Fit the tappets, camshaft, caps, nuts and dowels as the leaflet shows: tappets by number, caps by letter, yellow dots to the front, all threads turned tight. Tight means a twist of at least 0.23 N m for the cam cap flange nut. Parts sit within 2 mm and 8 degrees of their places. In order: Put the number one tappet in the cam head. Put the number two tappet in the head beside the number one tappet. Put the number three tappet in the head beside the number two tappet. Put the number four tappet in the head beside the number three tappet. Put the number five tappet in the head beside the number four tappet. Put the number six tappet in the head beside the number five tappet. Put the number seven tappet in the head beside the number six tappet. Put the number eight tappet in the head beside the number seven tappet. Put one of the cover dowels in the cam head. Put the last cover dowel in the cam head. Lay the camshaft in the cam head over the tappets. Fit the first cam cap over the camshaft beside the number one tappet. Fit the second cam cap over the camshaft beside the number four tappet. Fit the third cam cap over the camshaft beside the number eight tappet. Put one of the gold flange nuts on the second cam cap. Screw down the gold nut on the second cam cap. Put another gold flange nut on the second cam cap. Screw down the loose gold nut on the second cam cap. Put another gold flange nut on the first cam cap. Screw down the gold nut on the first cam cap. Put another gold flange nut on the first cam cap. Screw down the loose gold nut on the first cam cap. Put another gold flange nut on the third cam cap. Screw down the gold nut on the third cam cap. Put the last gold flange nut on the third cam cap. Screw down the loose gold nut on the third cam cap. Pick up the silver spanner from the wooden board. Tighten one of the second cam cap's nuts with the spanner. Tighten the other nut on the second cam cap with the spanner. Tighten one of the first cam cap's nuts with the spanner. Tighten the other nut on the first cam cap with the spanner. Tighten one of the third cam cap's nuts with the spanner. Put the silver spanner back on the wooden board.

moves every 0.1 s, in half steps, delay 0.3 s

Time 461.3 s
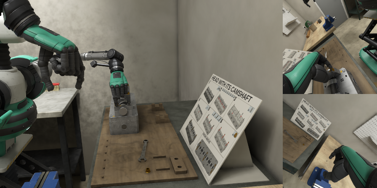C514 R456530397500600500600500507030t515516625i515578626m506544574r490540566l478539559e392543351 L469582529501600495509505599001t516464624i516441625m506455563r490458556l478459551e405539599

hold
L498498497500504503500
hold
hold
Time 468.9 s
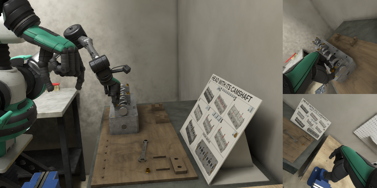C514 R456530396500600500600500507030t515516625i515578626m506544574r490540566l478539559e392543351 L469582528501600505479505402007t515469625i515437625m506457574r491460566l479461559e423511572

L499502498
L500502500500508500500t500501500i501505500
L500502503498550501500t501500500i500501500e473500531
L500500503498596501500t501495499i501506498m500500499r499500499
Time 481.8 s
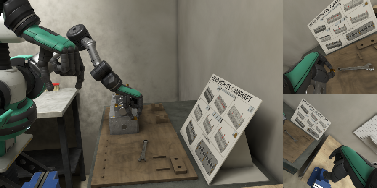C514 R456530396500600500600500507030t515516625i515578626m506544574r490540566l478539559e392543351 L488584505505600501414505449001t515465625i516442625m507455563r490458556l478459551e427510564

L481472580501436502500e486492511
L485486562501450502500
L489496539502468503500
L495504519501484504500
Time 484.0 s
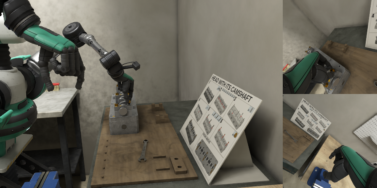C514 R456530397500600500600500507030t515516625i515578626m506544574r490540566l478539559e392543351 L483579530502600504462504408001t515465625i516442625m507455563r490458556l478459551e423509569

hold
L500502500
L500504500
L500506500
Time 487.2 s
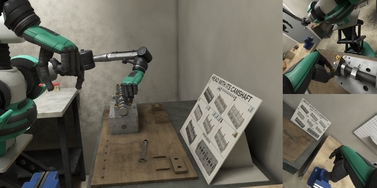C514 R456530396500600500600500507030t515516625i515578626m506544574r490540566l478539559e392543351 L483581530497600496548505588002t516466625i516442625m507455563r490458556l478459551e423540587

L497498500499388498500t501502500i500498500
L502498499499396498500i499498499
L502500499499398498500e454488516
L499498498499400498500t500501500i500499500m500502503r500500503l500501502
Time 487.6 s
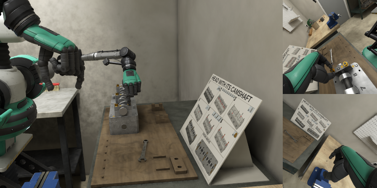C514 R456530397500600500600500507030t515516625i515578626m506544574r490540566l478539559e392542351 L483581530502600496458504591006t516468625i516439626m507455563r490458556l478459551e405539599

L499496498500402497500t499500499m500501503r500501504l501502505
L500498500502400499500m500501507r500500505l501502505
L500500500502396499500m500499505r500500504l500500502e540466477
L502498499502388499500m500500503r500500503l500501503
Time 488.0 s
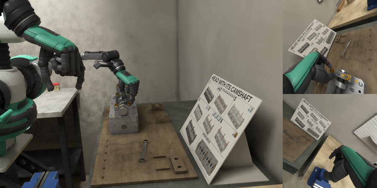C514 R456530397500600500600500507030t515516625i515578626m506544574r490540566l478539559e392543351 L483581529504600497414505551008t516470625i515437625m507456565r490458558l478459552e399537601

L503498500503380500500m499500502e588444434
L502498499503374500500m499500502r500500502
L500498500503372500500m500500502l501500502e598454404
L499500498504372502500m500500502r500500501e585444391
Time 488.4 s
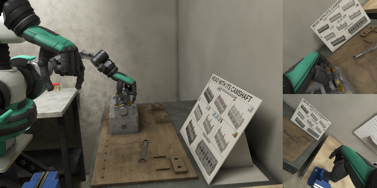C514 R456530397500600500600500507030t515516625i515578626m506544574r490540566l478539559e392543351 L483581529505600499402505479008t515469624i516437625m507456570r490458563l478461557e410529594

L499498498504376502500m500500502r500501501e562426381
L499494498504416502500m500500502e533438411
L500494500503462500500r500501501
hold
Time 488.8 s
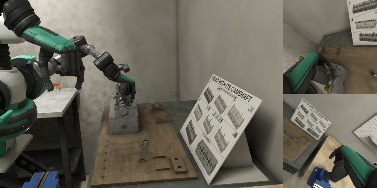C514 R456530397500600500600500507030t515516625i515578626m506544574r490540566l478539559e392543351 L483581530502600503454503411008t515469624i516437625m506456573r490458565l479462560e426518574

hold
hold
hold
L499502498t499496500i500505500
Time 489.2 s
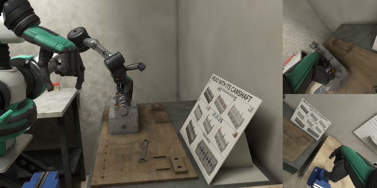C514 R456530396500600500600500507030t515516625i515578626m506544574r490540566l478539559e392543351 L483581530501600504479505402008t515469624i516437625m506456574r490460566l479462560e427514568

hold
L498502501i500505500
L501502502500508500500t500496501i500500499
L501502502500550500500t501498500i501504499
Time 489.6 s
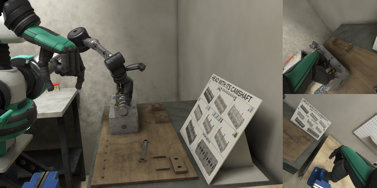C514 R456530396500600500600500507030t515516625i515578626m506544574r490540566l478539559e392543351 L483581530501600505479505402005t515467624i516439626m506456574r490460566l479462560e428514568

L500502500500594500500t501493497i501508497m500500498r500500498l500499498e447502569
L497500502500620500500t502488495i502513496m500500497r500500497l501500497
L497500502500626500500m500500497r500500497l501500497e413530600
L498498501498628501500m500500497r500500497l501500497
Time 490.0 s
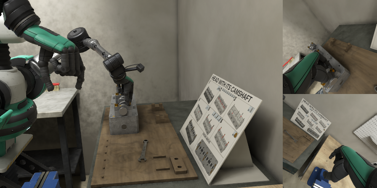C514 R456531396500600500600500507030t515516625i515578626m506544574r490540566l478539559e392543351 L483582530502600504449505414002t515466625i516441625m506456574r490460565l479461559e423515575

L498498501497626500500t499488496m500500497r500500497
L498498501499616498500t499489496m500500497r500500497l500500498e422564569
L498498501499606498500m500500497r500499497l500500498
L500498500499598498500
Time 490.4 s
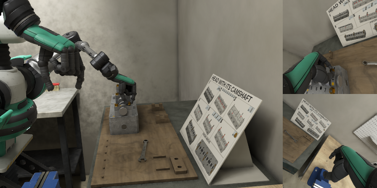C514 R456530397500600500600500507030t515516625i515578626m506544574r490540566l478539559e392543351 L483582529503600501403504474001t516465624i516442625m506456570r490460562l479461556e406524594

L501498502497594500500i502513496m500500497r500499497l500499498
L501498502497592500500
L501498502497596500500m500500497r500499498e526542500
Re502502499 L501498502497600500500l500499499e548552490
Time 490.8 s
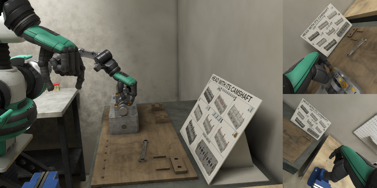C514 R456530396500600500600500507030t515516625i515578626m506544574r490540566l478539559e392543351 L483582529504600499411504545001t515465624i516442625m507456567r490459558l479461553e398532601

L501500502497608502500
L503498500497616502500m500499499r499499499l500499499
L502498499498624501500
L502498499498628501500
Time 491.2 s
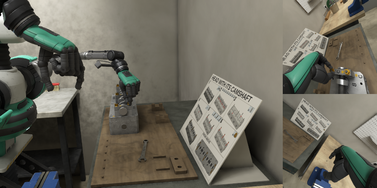C514 R456530396500600500600500507030t515516625i515578626m506544574r490540566l478539559e392543351 L483582530503600496458505591001t515465624i516442626m507456564r490458556l478460552e406540599

L500498497500614503500e593500420
L500498497500570503500
hold
hold
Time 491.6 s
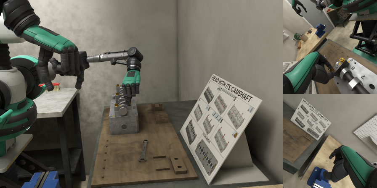C514 R456530397500600500600500507030t515516625i515578626m506544574r490540566l478539559e392543351 L483582530499600495541505591002t515465624i516442626m507455563r489457556l478459551e425542586

hold
hold
hold
L500498497
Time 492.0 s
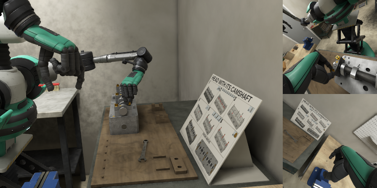C514 R456530397500600500600500507030t515516625i515578626m506544574r490540566l478539559e392543351 L483582530497600495558505581002t516466624i516443626m507455563r489457556l478459551e427542583

hold
L500498497
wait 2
L500496497500452500500t499492498i501507498
L500494497500402500500t500498500i500502500e426496568
L498494501500374500500t499500500i500499500
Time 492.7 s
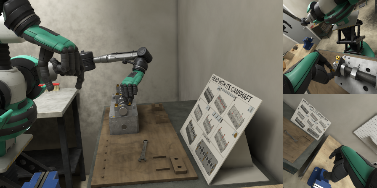C514 R456530397500600500600500507030t515516625i515578626m506544574r490540566l478539559e392543351 L483582529497600496558505581002t516466624i516443625m507455563r489457556l478459551e427542583

L498496501499374498500t501500500i500498500
L498496501499380498500t501501499i500498499e411496552
L499498498499388498500t501501499i499498499
L499498498499396498500
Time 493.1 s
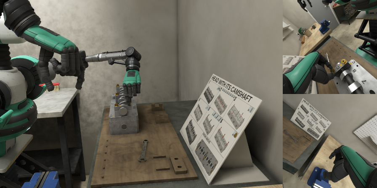C514 R456530397500600500600500507030t515516625i515578626m506544574r490540566l478539559e392543351 L483581529500600496486504599005t514468624i516441626m507455563r489457556l478459551e411541596

L499500498499400498500i500499500e463486511
L498498501502402499500i499498500m500500502r500501501l500501501
L500498500502400499500m500502503r500500503l500500503
L500500500502398499500t500499501m500502504r500501504l500501503
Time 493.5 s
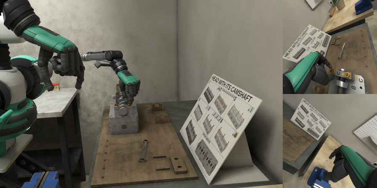C514 R456530396500600500600500507030t515516625i515578626m506544574r490540566l478539559e392543351 L483581529503600496423505563007t515469623i516439625m507455563r489457556l478459551e400540602

L502500499502392499500t500500501m500503504r501503504l501502503e557462466
L501498502503382500500i500499500m499500506r500501505l501501505
L501498502503374500500m499499505r500500504
L501500502504372502500r500499503l501500503e601456411
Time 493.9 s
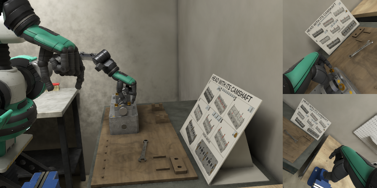C514 R456530397500600500600500507030t515516625i515578626m506544574r490540566l478539559e392543351 L483581529505600499401505488007t515469624i515437625m507458568r490460561l478461555e405535598

L502500499504372502500m500500502r500500502e594452396
L500498497504372502500m500500502r500500502l500500501e574432384
L499498498504398502500l500500501e545434402
L498494501506446501500
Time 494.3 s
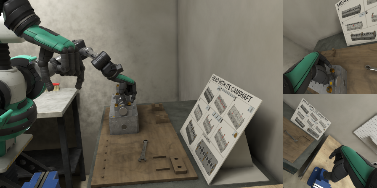C514 R456530397500600500600500507030t515516625i515578626m506544574r490540566l478539559e392542351 L483581529503600501438503422008t515469624i515436625m506457572r490459564l479461559e423525582

hold
L498498504501498502500
hold
Lt500495500i500504500
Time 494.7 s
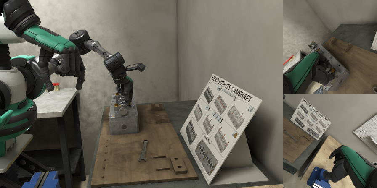C514 R456530396500600500600500507030t515516625i515578626m506544574r490540566l478539559e392543351 L483581529501600505479505402008t515469624i515436625m506457574r490459566l479461560e428517570

L500502500e499492493
L500502500t499495500i500504500e497486492
Lt500497500i501504500e495484491
L498502501500526500500t500498499i500502499
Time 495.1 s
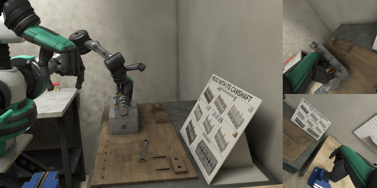C514 R456530396500600500600500507030t515516625i515578626m506544574r490540566l478539559e392543351 L483581529501600505479505402003t515466625i516439625m506457574r490459566l479461560e428517569

L498502501500572500500t501493498i501506498m500500499r500500499l500500499
L500500503498610501500t501488496i501511496m500500497r500500497l501500497
L500500503498626501500t501488496i502512496
L500500503499628498500t501487496i502512496m500500497r500500497l501499497e409542601
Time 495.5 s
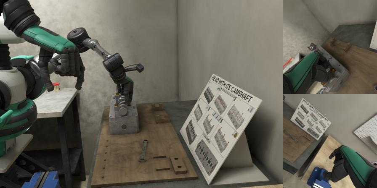C514 R456530396500600500600500507030t515516625i515578626m506544574r490540566l478539559e392543351 L483582529502600504449505414001t515465624i516440625m506457573r490459565l478461559e425515573

L500500500499628498500m500500497r500500497
L500500500499620498500m500500497l500500498
L501500502499610498500m500500497r500500497l500500498
L501500502497602500500e451544535
